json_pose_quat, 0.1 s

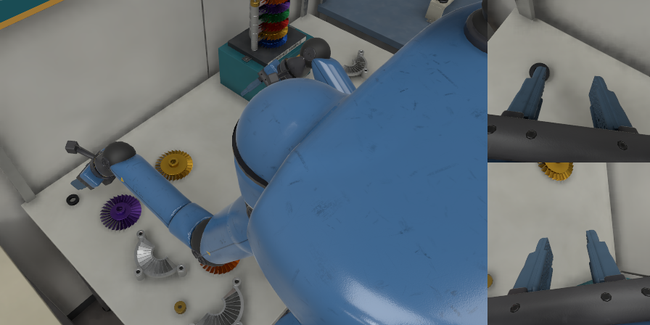R 587 -63 186, 41 56 -72, 75 24 61, 43. L 676 420 80, 59 39 -71, 55 -84 0, 54. Base. Camera -139 421 1004, 53 -33 -78, -54 -84 -1
{"right": {"position": [0.587, -0.063, 0.186], "rotation": [0.025, 0.490, 0.787, 0.375], "gripper": 0.043}, "left": {"position": [0.676, 0.420, 0.080], "rotation": [0.109, -0.886, -0.263, -0.366], "gripper": 0.054}, "base": [0.000, 0.000, 0.000]}

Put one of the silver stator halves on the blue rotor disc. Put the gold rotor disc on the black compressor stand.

{"right": {"position": [0.593, -0.036, 0.187], "rotation": [0.132, 0.292, 0.880, 0.351]}, "left": {"position": [0.682, 0.455, 0.073], "rotation": [0.110, -0.885, -0.266, -0.366], "gripper": 0.053}}
